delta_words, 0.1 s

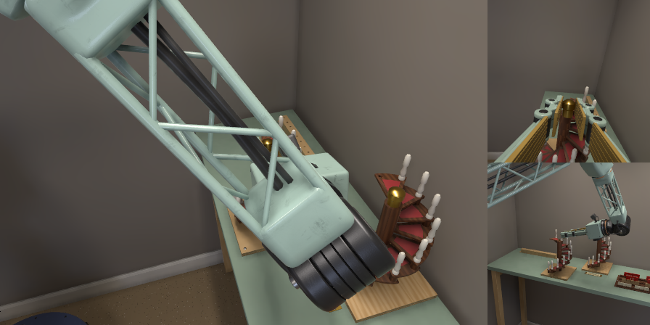R 24 389 524, -15 30 94, 99 1 15, 26. Base. Camera 652, -4 63 78, 100 7 0

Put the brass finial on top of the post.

R left 3 up 6 away 23 tipaway 13 ccw 5 tipleft 3 close 26 B500500500
